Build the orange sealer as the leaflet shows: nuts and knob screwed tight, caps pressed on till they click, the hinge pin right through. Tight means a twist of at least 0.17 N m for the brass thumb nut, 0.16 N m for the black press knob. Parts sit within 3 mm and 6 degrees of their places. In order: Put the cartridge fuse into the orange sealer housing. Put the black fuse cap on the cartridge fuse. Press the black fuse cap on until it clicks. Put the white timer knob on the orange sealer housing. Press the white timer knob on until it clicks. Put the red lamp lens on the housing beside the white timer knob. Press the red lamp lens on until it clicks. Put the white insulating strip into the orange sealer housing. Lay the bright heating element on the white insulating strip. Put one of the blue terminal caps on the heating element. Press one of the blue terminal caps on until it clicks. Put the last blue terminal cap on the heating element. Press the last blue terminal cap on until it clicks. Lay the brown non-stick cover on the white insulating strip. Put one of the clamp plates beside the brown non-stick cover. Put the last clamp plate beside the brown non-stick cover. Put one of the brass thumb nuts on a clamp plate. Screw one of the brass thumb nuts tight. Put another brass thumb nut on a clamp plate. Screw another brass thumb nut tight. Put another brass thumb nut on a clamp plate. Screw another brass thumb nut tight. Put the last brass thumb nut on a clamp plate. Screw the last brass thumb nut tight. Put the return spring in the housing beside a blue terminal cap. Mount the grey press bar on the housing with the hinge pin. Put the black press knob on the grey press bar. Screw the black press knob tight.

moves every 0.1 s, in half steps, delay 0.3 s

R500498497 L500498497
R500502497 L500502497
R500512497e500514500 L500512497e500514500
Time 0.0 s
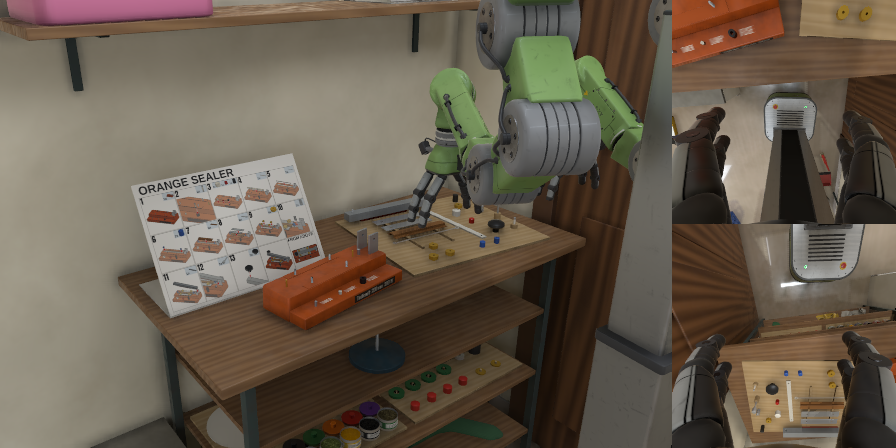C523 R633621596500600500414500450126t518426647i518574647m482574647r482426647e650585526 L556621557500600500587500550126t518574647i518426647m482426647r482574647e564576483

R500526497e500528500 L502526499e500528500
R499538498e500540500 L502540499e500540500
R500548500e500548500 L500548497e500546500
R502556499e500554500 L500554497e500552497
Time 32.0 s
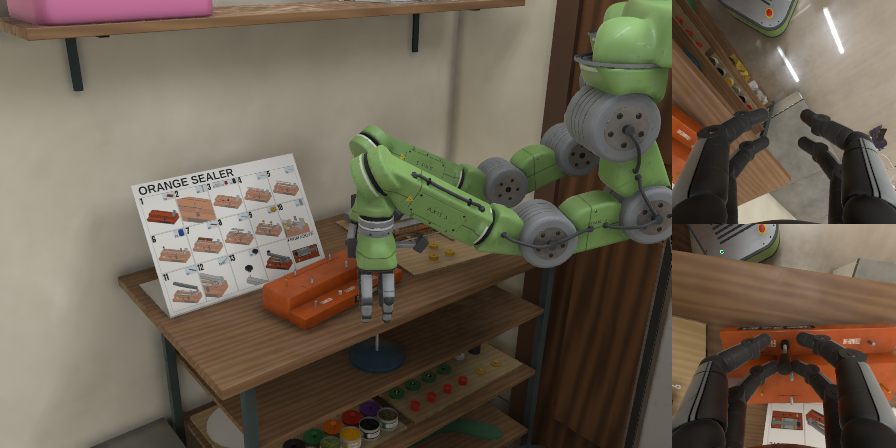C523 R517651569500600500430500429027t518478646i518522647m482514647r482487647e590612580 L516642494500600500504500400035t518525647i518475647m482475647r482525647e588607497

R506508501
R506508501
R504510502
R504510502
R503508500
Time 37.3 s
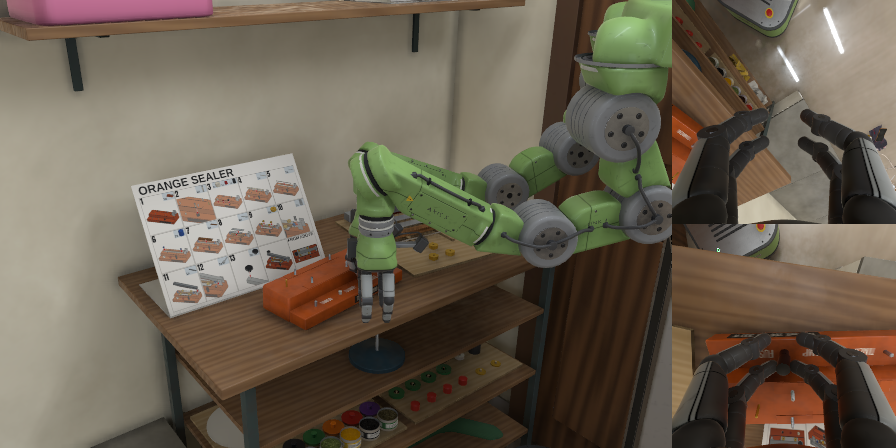C523 R517660568500600500430500429027t518478646i518522647m482513647r482485648e591616580 L516642494500600500504500400035t518525647i518475647m482475647r482525647e588607497

Rm500509498r500485502
Rr500493501
Rm500501501r500500501
Rm500499501r500504499
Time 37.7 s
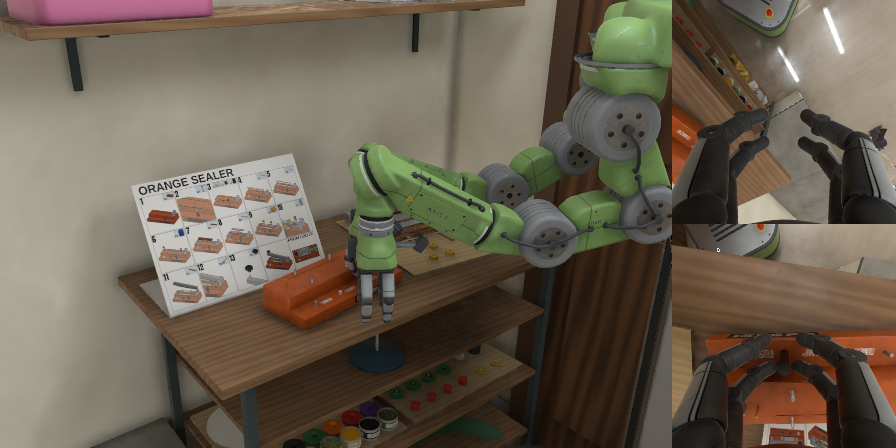C523 R517660568500600500430500429027t518478646i518522647m482520647r482480646e591616580 L516642494500600500504500400035t518525647i518475647m482475647r482525647e588607497

Rm500498501
hold
hold
hold
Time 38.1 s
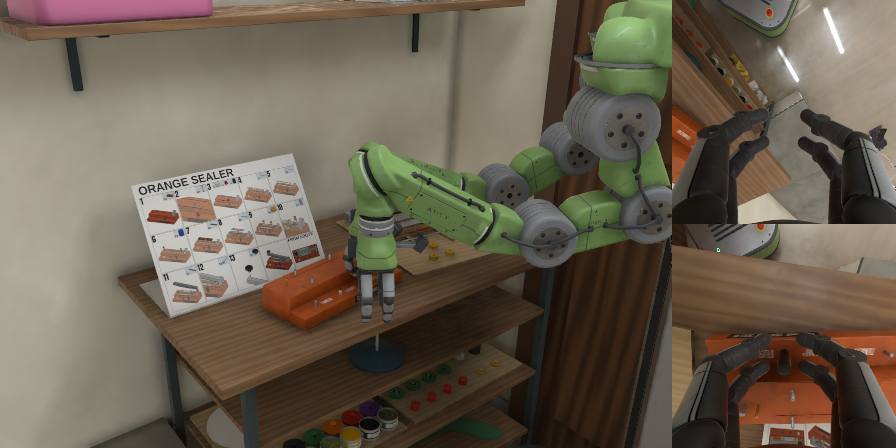C523 R517660568500600500430500429027t518478646i518522647m482524646r482475648e591616580 L516642494500600500504500400035t518525647i518475647m482475647r482525647e588607497

R501484502
R501472502
R501476502
hold
hold
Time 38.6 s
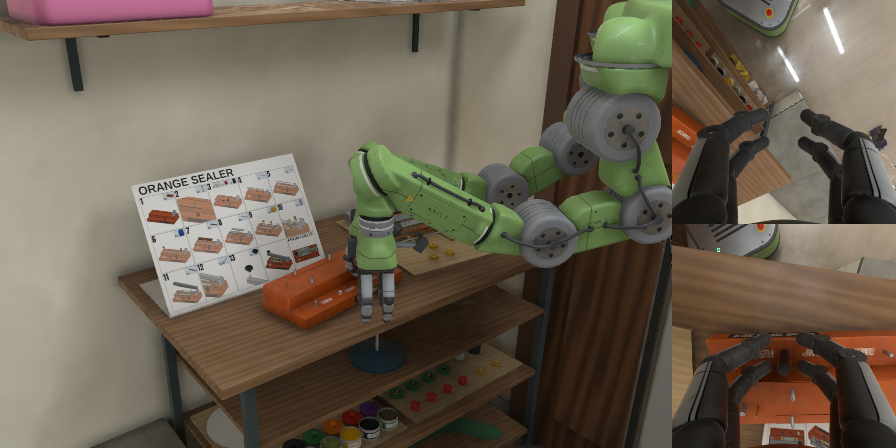C523 R517659568500600500430500429027t518478646i518522647m482523647r482477647e591615580 L516642494500600500504500400035t518525647i518475647m482475647r482525647e588607497

R503498500
Rt500502500i500497500m500497500r500503500
R503494500t500505500i500495500m500495500r500505500
R501492502i500495500m500495500
Rt500505500i500495500m500495500r500505500
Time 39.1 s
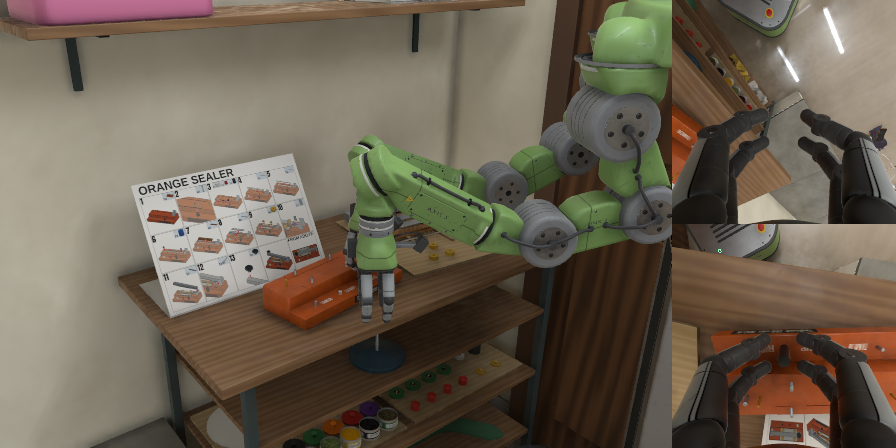C523 R517657568500600500430500429027t518478646i518522647m482523647r482477647e590614580 L516642494500600500504500400035t518525647i518475647m482475647r482525647e588607497

Rt500505500i500495500m500495500r500505500
R504498502i500495500m500495500r500505500
Rt500504500i500495500m500495500r500505500
Rt500504500i500495500m500495500r500505500
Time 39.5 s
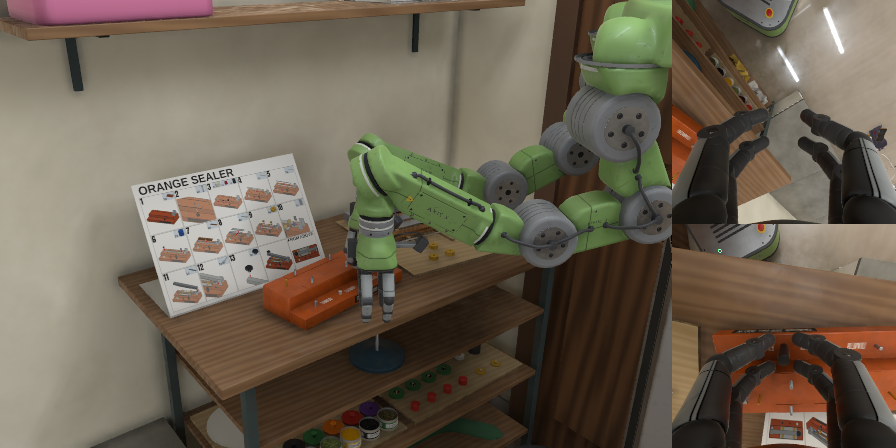C523 R517656568500600500430500429016t518484646i518516647m482517647r482482647e590614580 L516642494500600500504500400035t518525647i518475647m482475647r482525647e588607497

Rt500504500i500495500m500495500r500505500
Rt500504500i500495500m500495500r500505500
Rt500504500i500494500m500495500r500505500
R503502500t500504500m500495500r500505500
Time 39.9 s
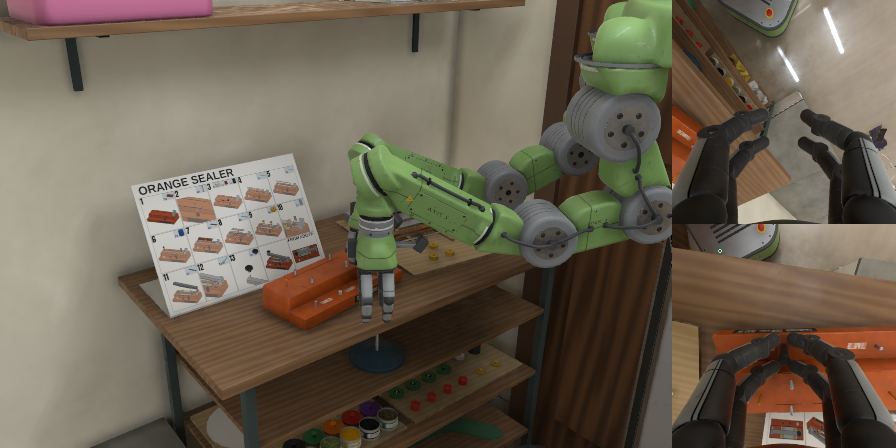C523 R517656569500600500430500429005t518489646i518510647m482512647r482488647e590614580 L516642494500600500504500400035t518525647i518475647m482475647r482525647e588607497

R503508500t500503499i500495498m500495498r500505498
R503514500t500515493i500478488m500479489r500521489
R503518500t500510495i500485492m500486493r500514493
R504524502t500504499i500494498m500495499r500505499
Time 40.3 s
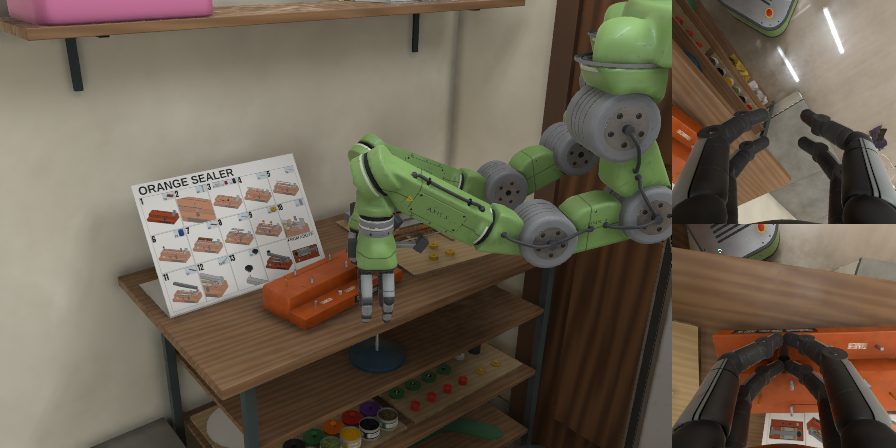C523 R517656569500600500430500429000t518493647i518506648m482507647r482493647e590614580 L516642494500600500504500400035t518525647i518475647m482475647r482525647e588607497

R505528503t500503499i500495498m500496499r500503499
R505528503t500502498m500497499
R505526503t500503498
R505510503t500503498m500498499r500503499
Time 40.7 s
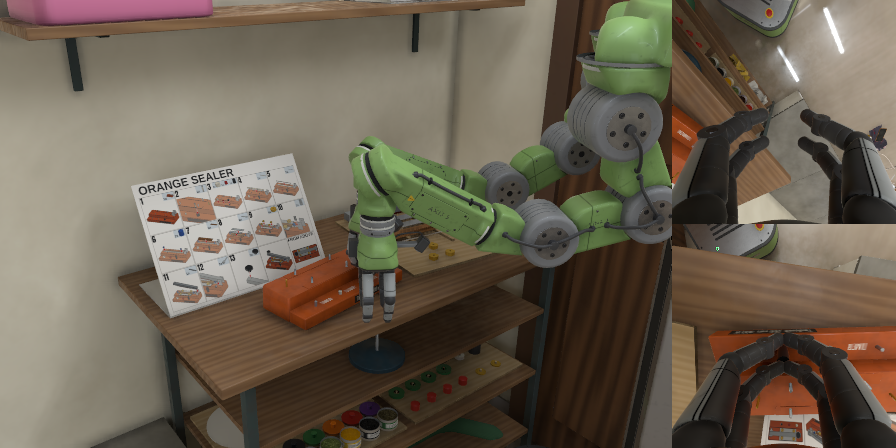C523 R516657568499600500430499429000t518494647i518506647m482505645r482494645e591615580 L516641494500600500504500400035t518525647i518475647m482475647r482525647e588607497

R505494503m500498500r500503500
R504492502i500495498m500498500r500502500
hold
hold
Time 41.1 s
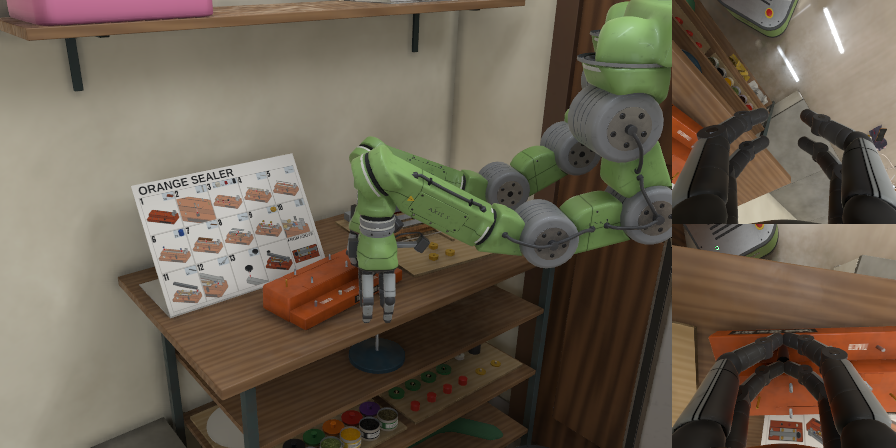C523 R517657568499600500430499429000t518493646i518505647m482505645r482494645e591615580 L516642494500600500504500400035t518525647i518475647m482475647r482525647e587607497

R506496501t500503499i500496498
hold
Rr500503499
R510492510t500500499i500498498m500499499r500501499
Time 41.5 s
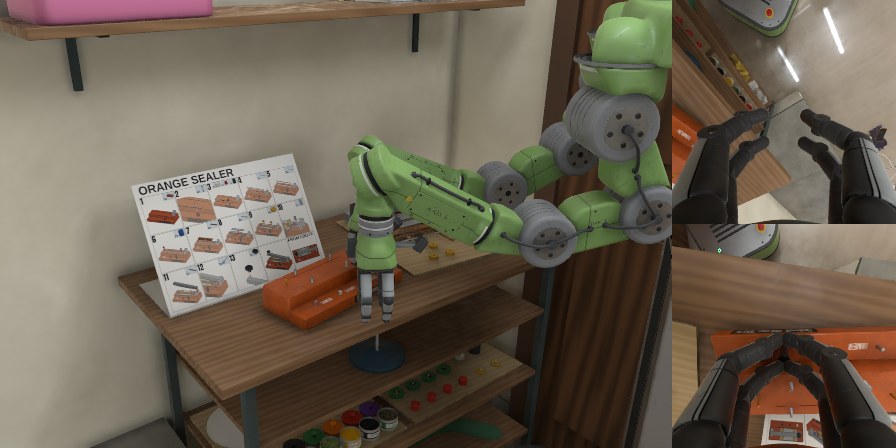C523 R517657568500600500430500429000t518493646i518505647m482506646r482493646e590614580 L516642494500600500504500400035t518525647i518475647m482475647r482525647e588607497

R524478524500502500500t500492500i500508500m500508501r500492501
R547474547500504500500t500483500i500518500m500518501r500483501
R574484571500506500500t500482500i500521501m500520501r500481501
R588496591502506499500
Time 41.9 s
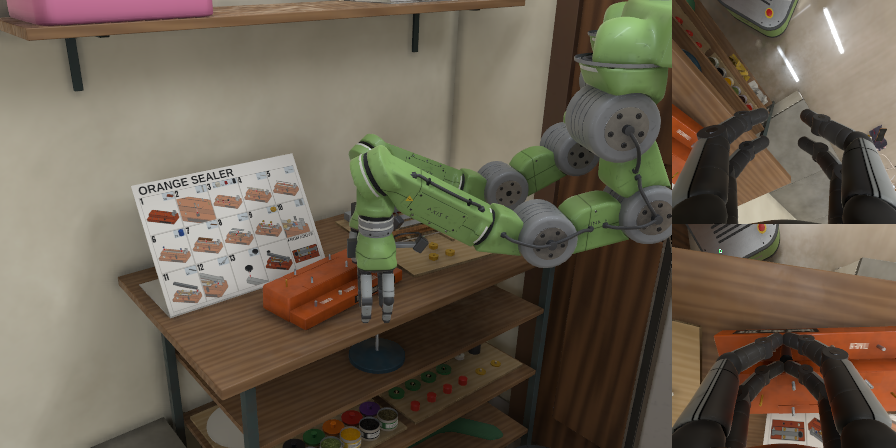C523 R518656570500600500430500429000t518492646i518506646m482507646r482493646e591615580 L515642494500600500504500400035t518525647i518475647m482475647r482525647e588607497

R586500605502506499500t500495500i500508500m500507500r500493500
R576500616502506499500i500502500r500498500
R564502623500508497500
R557506626500508497500
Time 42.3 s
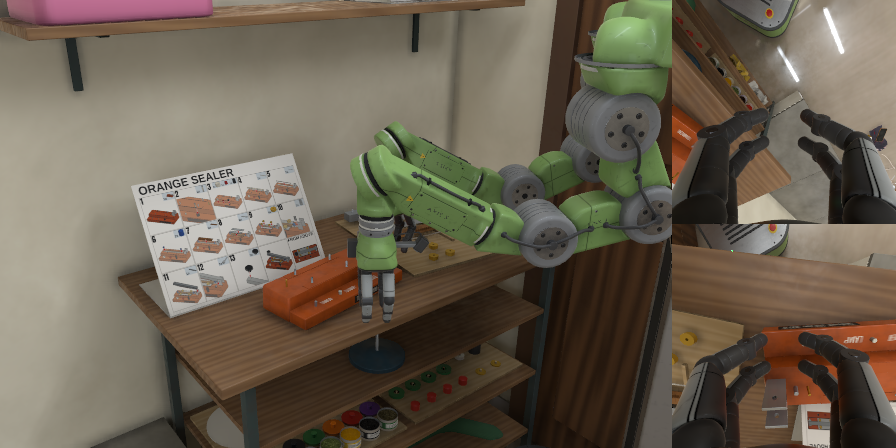C523 R532653585499600500427499432036t518474646i518525647m482526647r482475647e603618587 L516642494500600500504500400035t518525647i518475647m482475647r482525647e588607497

R558508628502508499500t500501500m500499500
R564508625502508499500i500499500r500501500
R569508622503508498500
R570510621503508498500
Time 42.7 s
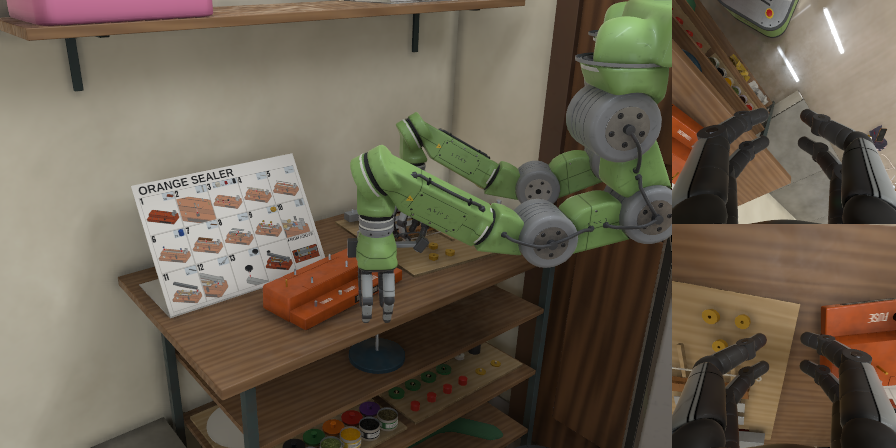C523 R545654610499600499423499436037t518473646i518526647m482527647r482474647e615619595 L516642494500600500504500400035t518525647i518475647m482475647r482525647e588607497

R570510621502508499500
R572512619502508499500
R573514618502508499500
R573516618502508499500
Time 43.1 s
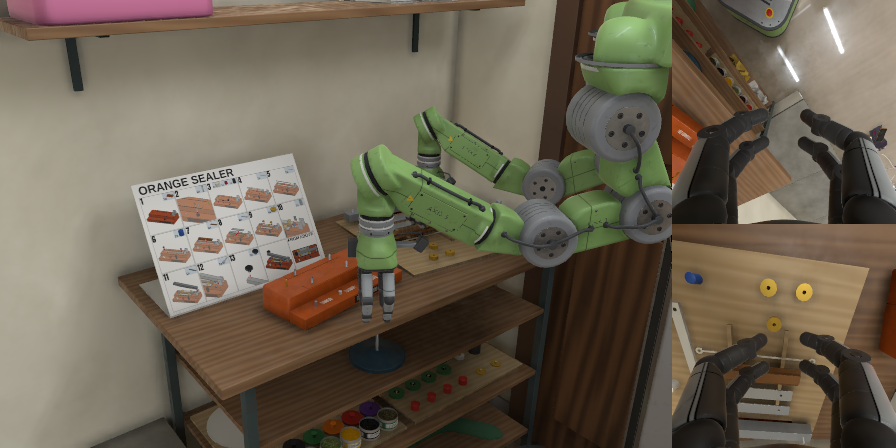C523 R559656635500600499420499440035t518474646i518526647m482526647r482474647e623620602 L516641495500600500504500400035t518525647i518475647m482475647r482525647e588607497

R573516618502508499500
R575518617502508499500
R575520617503506500500
R568524605503506500500
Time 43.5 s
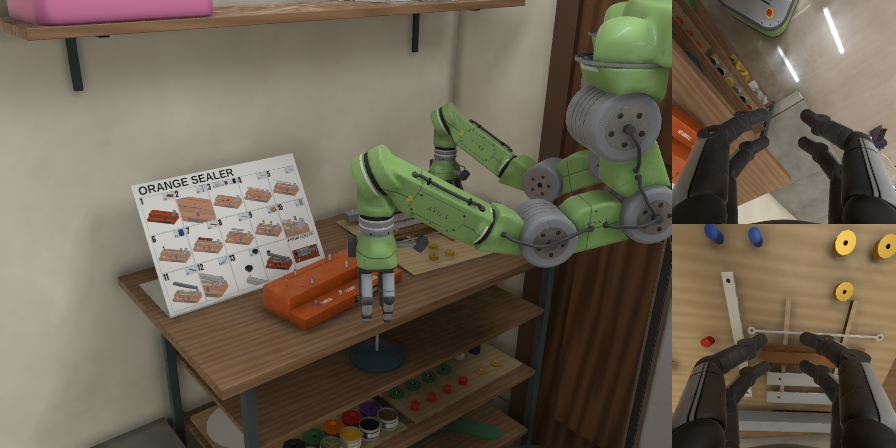C523 R573659659500600499417499445035t518474646i518526647m482526647r482474647e627621609 L516642495500600500504500400035t518525647i518475647m482475647r482525647e588607497

R556528583504506499500
R538524554
R518512526502502499500
Re505454493
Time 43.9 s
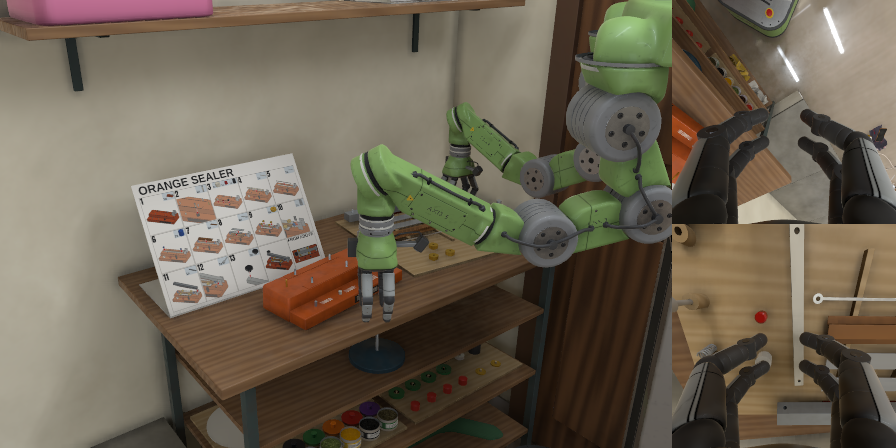C523 R587664681500600499414499449035t518474646i518525647m482526647r482474647e628622619 L516641495500600500504500400035t518525647i518475647m482475647r482525647e588607497

Re504456489
hold
Re506456488
Re506456488
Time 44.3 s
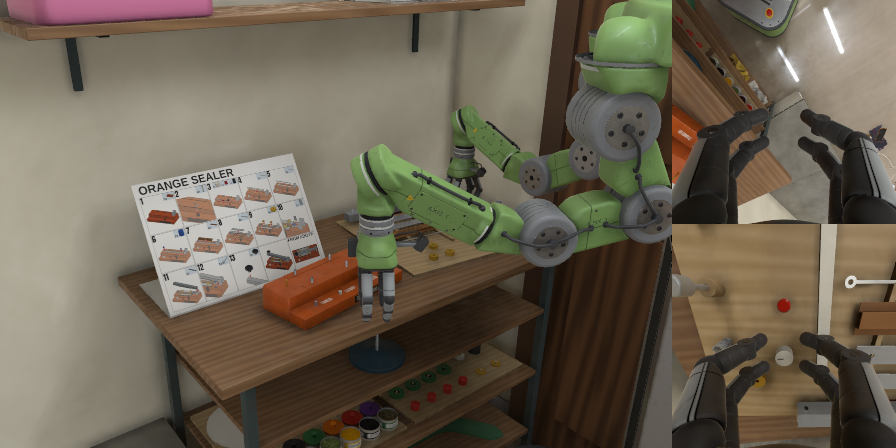C523 R591666687500600499413500450035t518474646i518525647m482526647r482474647e629622623 L516641495500600500504500400035t518525647i518475647m482475647r482525647e588607497

R500500497
Re506456488
R500498497
hold
Re504458489
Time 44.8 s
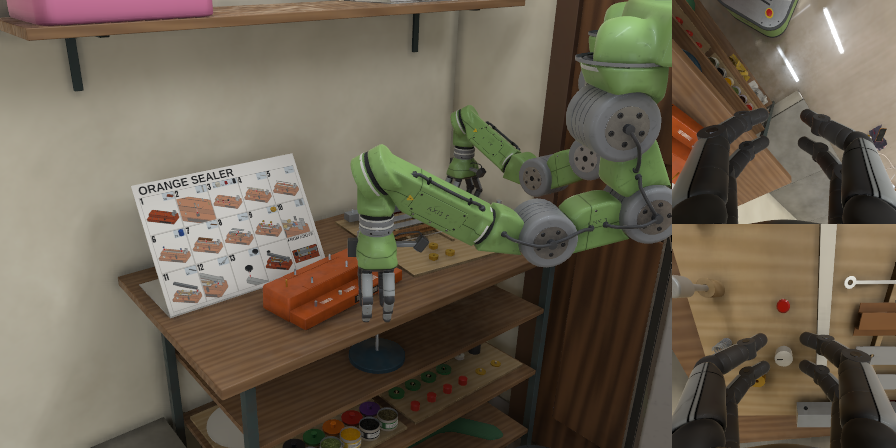C523 R591666686500600499413500450035t518474646i518525647m482526647r482474647e629622623 L516641495500600500504500400035t518525647i518475647m482475647r482525647e588607497

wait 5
R502518499
R503534500
R503528500
hold
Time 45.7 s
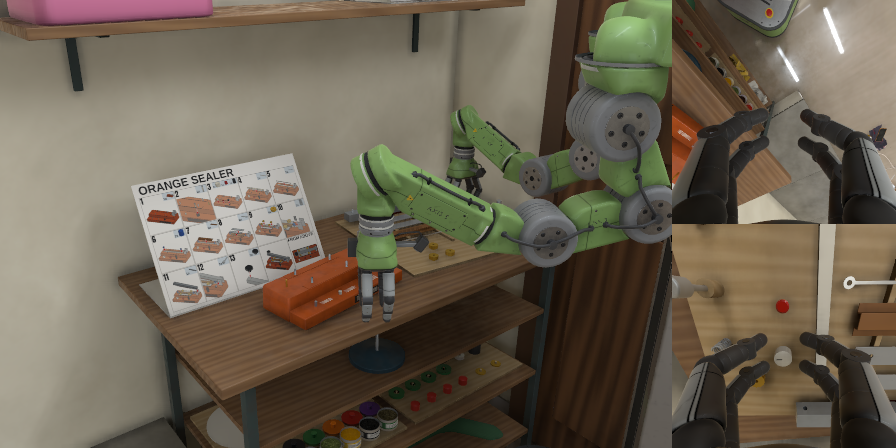C523 R590666686500600500413500450035t518474646i518525647m482526647r482474647e629622623 L516641495500600500504500400035t518525647i518475647m482475647r482525647e588607497

hold
hold
Rm500491500r500509500
hold
Rm500492500r500508500
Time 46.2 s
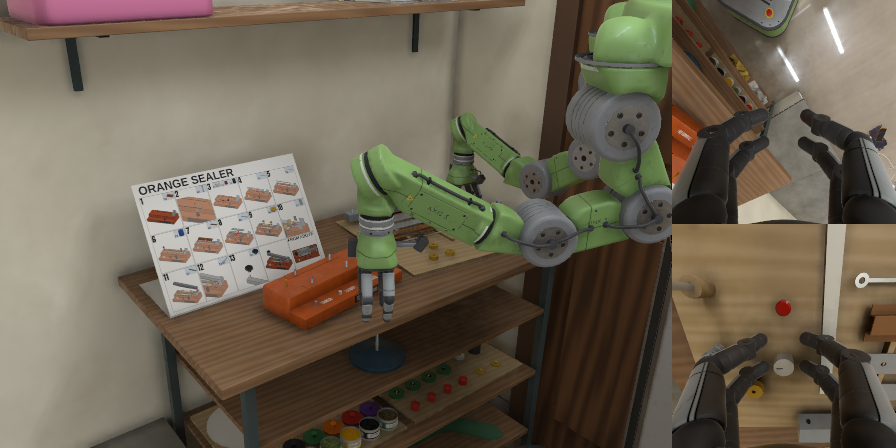C523 R591671687500600499413500450035t518474646i518525647m482526647r482474647e629624622 L516641495500600500504500400035t518525647i518475647m482475647r482525647e588607497

hold
Rm500494499r500506499
Rm500492498r500508498
Rm500489497r500511498
Rm500488496r500513497
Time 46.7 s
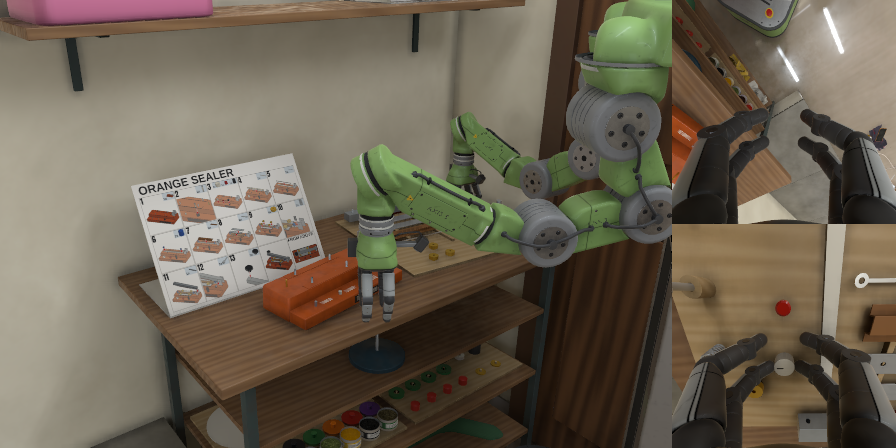C523 R591671687500600500413500450035t518474646i518525647m482519647r482481647e629624622 L516641495500600500504500400035t518525647i518475647m482475647r482525647e588607497

Rm500486495r500514496
Rm500485494r500515494
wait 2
R498482488
R492466473501496502500
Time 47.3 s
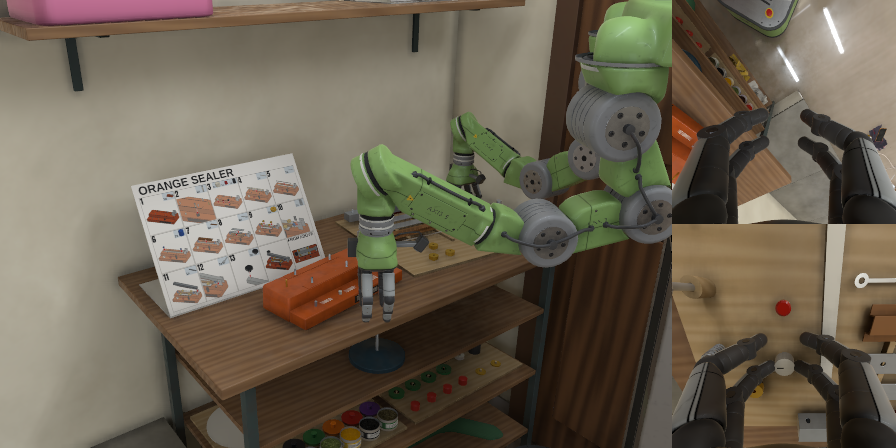C523 R591671687500600500413500450035t518474646i518525647m482518647r482482648e629624622 L516641495500600500504500400035t518525647i518475647m482475647r482525647e588607497

R481466444501494502500
R468476415500492500500
R458480396499492498500
R450480389499490498500
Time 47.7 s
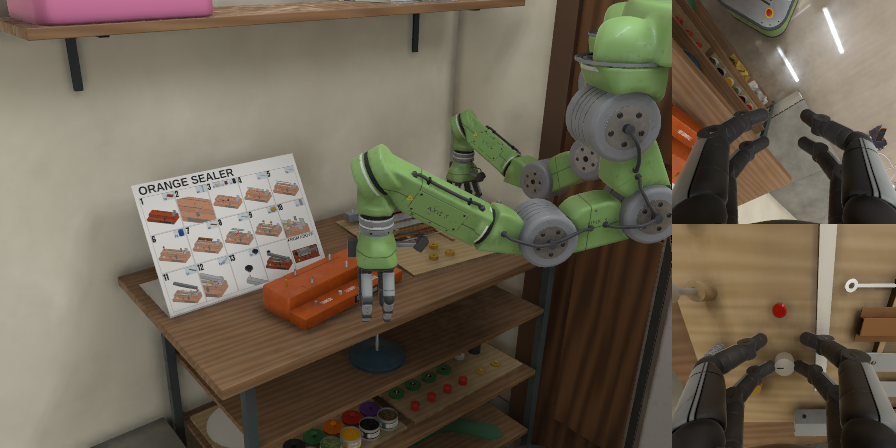C523 R590668684500600500414500449035t518474646i518525647m482518647r482482647e630624621 L516641495500600500504500400035t518525647i518475647m482475647r482525647e588607497

R440482386499490498500
R433486390498490501500
R433490390498490501500
R439490388497488500500
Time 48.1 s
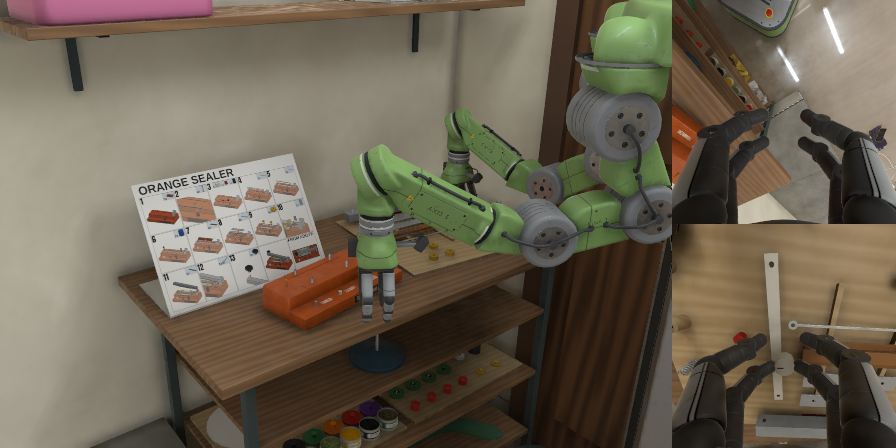C523 R582663665500600501417501444035t518474646i518525647m482518647r482482647e631625610 L516642495500600500504500400035t518525647i518475647m482475647r482525647e588607497

R448492383497488500500
R455494380498490501500
R461496377498490501500
R465498375497490500500
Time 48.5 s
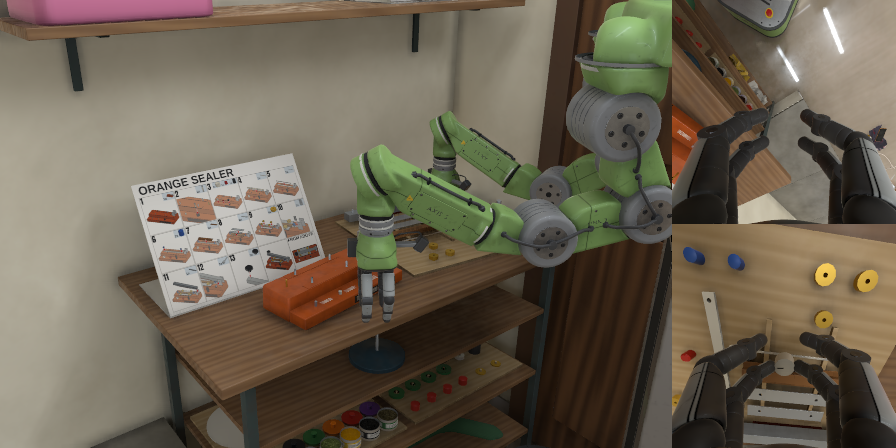C523 R568661642501600501422501438035t518474646i518525647m482518647r482482647e629624602 L516642495500600500504500400035t518525647i518475647m482475647r482525647e588607497

R467502375497490500500
R471504377498490501500
R475502392497490502500
R482502412497492502500
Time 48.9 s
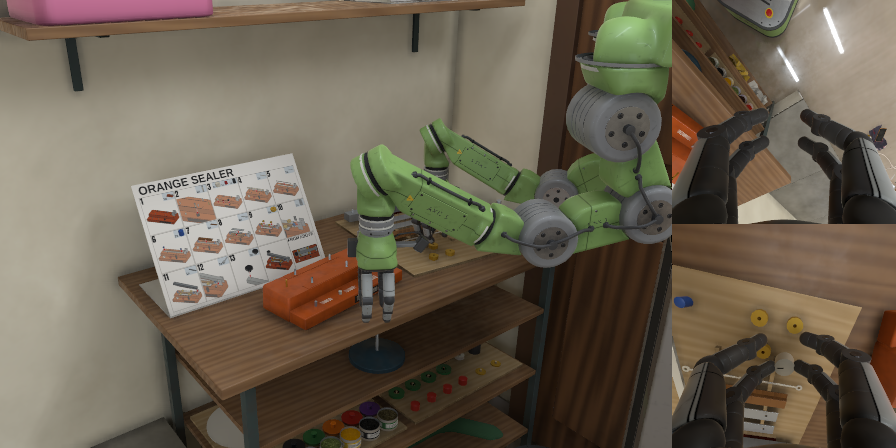C523 R559660617501600501427501432035t518474646i518525647m482518647r482482647e628625596 L516642495500600500504500400035t518525647i518475647m482475647r482525647e588607497

R490502449497494500500
R498500481
hold
hold
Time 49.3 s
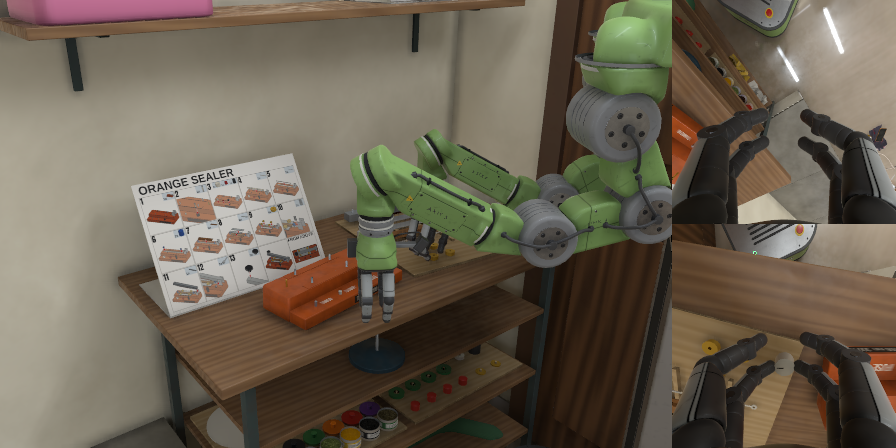C523 R554661595500600501431501427035t518474646i518525647m482518647r482482647e625626590 L516642494500600500504500400035t518525647i518475647m482475647r482525647e588607497

hold
Re516464500
Re516464500
R501498502
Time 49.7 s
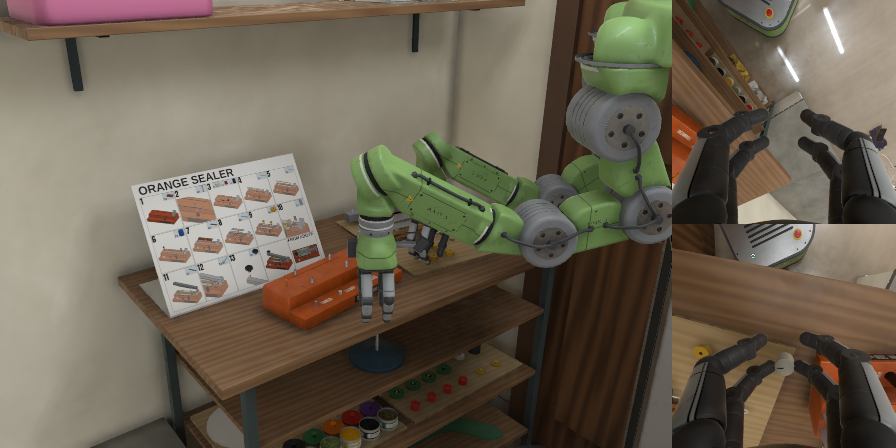C523 R553661592501600500432500426035t518474646i518525647m482518647r482482647e625626590 L516642495500600500504500400035t518525647i518475647m482475647r482525647e588607497

Re514464499
Re516462500
Re516464500
hold
R503500500
hold
B502506500
B505515500
B509526499
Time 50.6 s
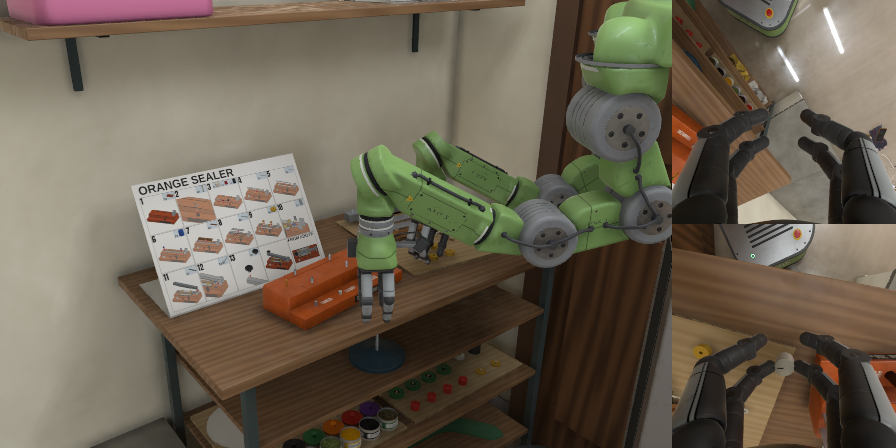C523 R553661592501600500432500426035t518474646i518525647m482518647r482482647e625626590 L516642494500600500504500400035t518525647i518475647m482475647r482525647e588607497

B512537499
B515546498
B518553498
B519558498
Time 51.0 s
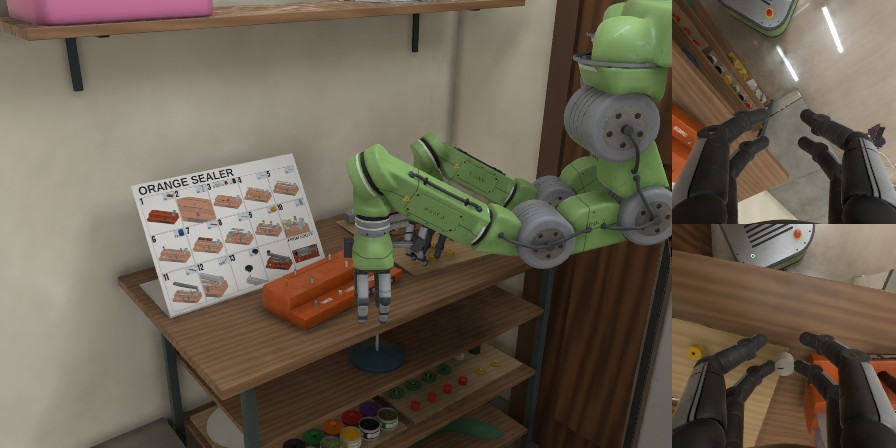C523 R550661589500600499432500427035t518474646i518525647m482518647r482482647e621626586 L513641491500600499504499400035t518525647i518475647m482475647r482525647e584607493

B520561498
B520561498
B520560498
B519556498
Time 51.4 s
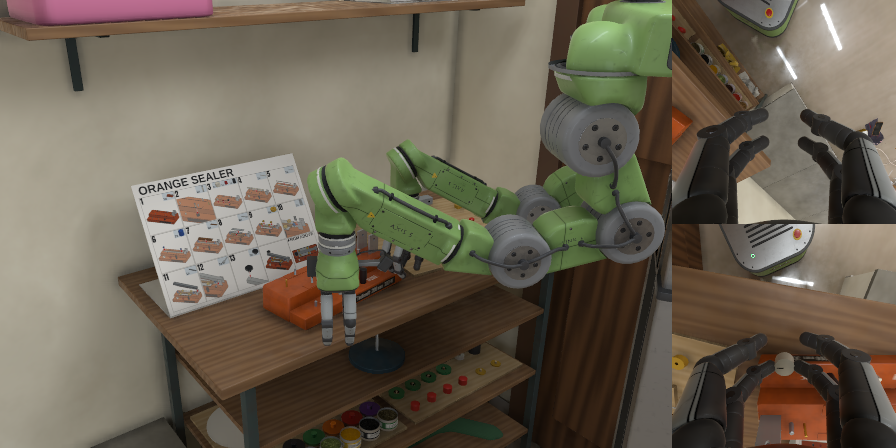C523 R535661572501600500432500427035t518474646i518525647m482518647r482482647e606626569 L497642474500600500503500400035t518525647i518475647m482475647r482525647e569607477

B517550498
B514543499
B511534499
B508524499
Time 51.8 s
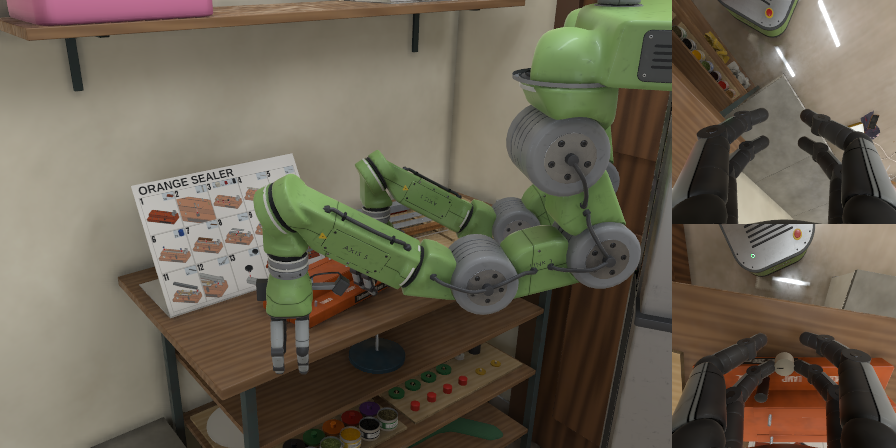C523 R518661553501600500431501427035t518474646i518525647m482518647r482482647e589626550 L479642455500600500503500400035t518525647i518475647m482475647r482525647e551607458

B504513500
hold
hold
hold
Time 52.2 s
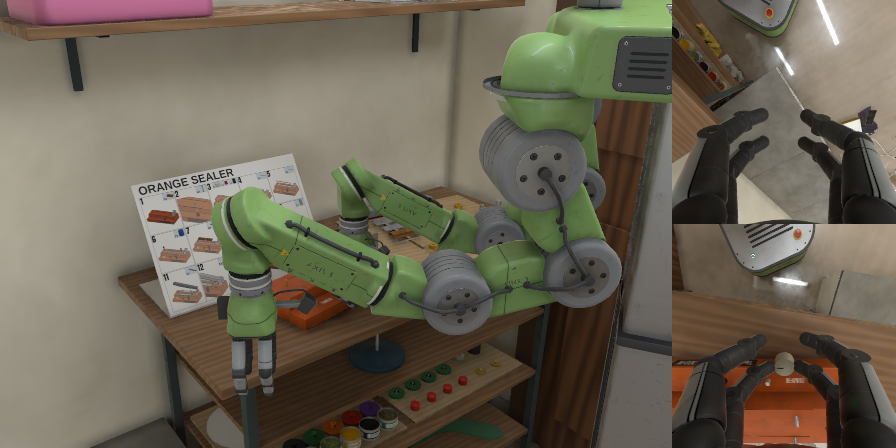C523 R507661541501600500431501428035t518474646i518525647m482518647r482482647e579626538 L468642444500600500502500400035t518525647i518475647m482475647r482525647e541607446

hold
hold
hold
hold
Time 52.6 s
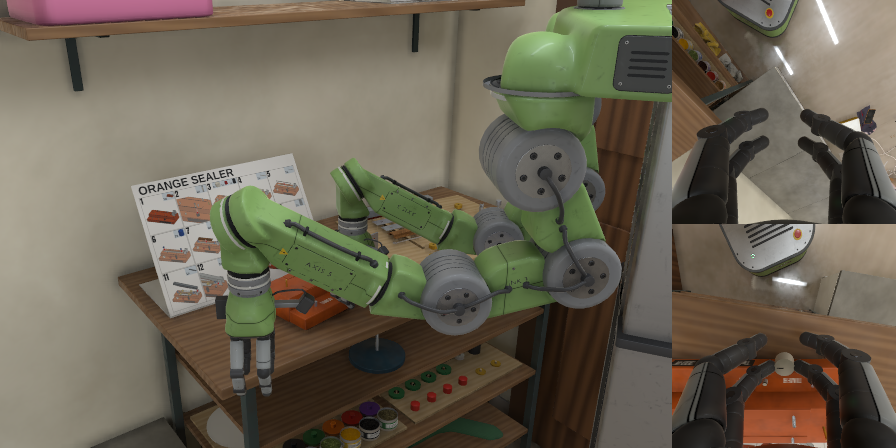C523 R507661541500600500431500428035t518474646i518525647m482518647r482482647e579626537 L468641444500600500502500400035t518525647i518475647m482475647r482525647e540607445

hold
R504498502
hold
R493496501
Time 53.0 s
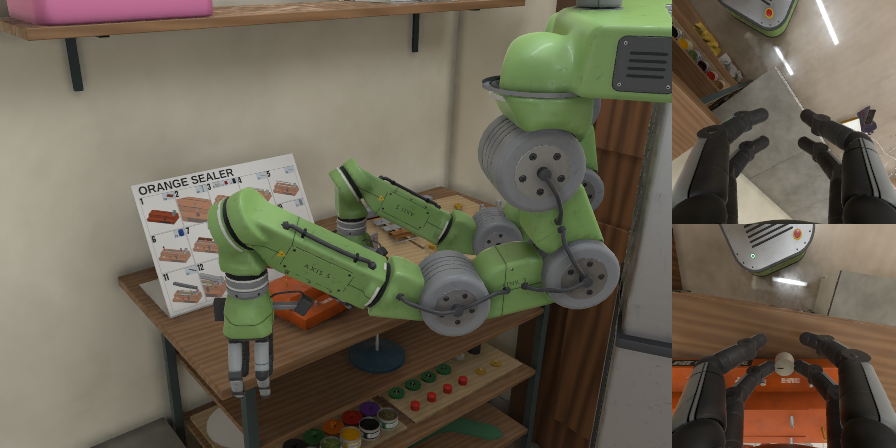C523 R507661540501600500431500427035t518474646i518525647m482518647r482482647e578626537 L468642443500600500503500400035t518525647i518475647m482475647r482525647e540607445

R458480502
R427466502
R418474503
R433492502
